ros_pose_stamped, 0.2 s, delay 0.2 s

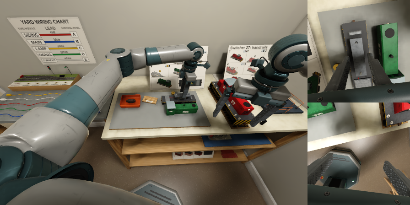R 486 -193 192, 0 0 -100, 0 -100 0, 128. L 692 25 88, 0 0 -100, -93 -38 0, 44. Camera 132 25 563, 64 23 -73, 33 -94 0
right_pose: {position: {x: 0.4861, y: -0.1931, z: 0.1923}, orientation: {x: -1.000, y: 0.000, z: 0.001, w: 0.000}}
right_gripper: {position: 0.1280}
left_pose: {position: {x: 0.6920, y: 0.0248, z: 0.0878}, orientation: {x: 0.830, y: -0.558, z: -0.002, w: 0.000}}
left_gripper: {position: 0.0444}

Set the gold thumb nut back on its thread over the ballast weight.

right_pose: {position: {x: 0.4860, y: -0.1931, z: 0.1924}, orientation: {x: -1.000, y: 0.000, z: 0.001, w: 0.000}}
left_pose: {position: {x: 0.7389, y: 0.0809, z: 0.0989}, orientation: {x: 0.830, y: -0.558, z: 0.000, w: 0.000}}
